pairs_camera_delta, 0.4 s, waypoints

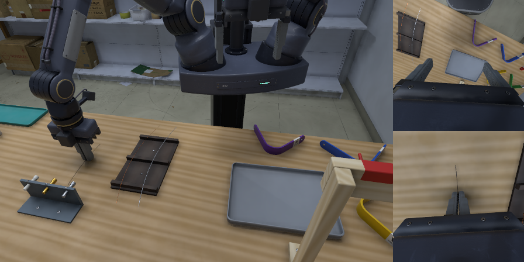R -306 68 692, 5 75 66, 97 11 -20, 3. L 108 -160 515, 4 78 62, 100 -8 4, 110. Base. Camera 483, -4 -78 -62

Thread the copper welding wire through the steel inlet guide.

R: position x=+0 y=+0 z=+0 rotation rx=-0.1 ry=+0.0 rz=+0.0 grip=+25 | L: position x=+0 y=+0 z=+0 | base forward=+0 left=+0 turn_left=+0.0
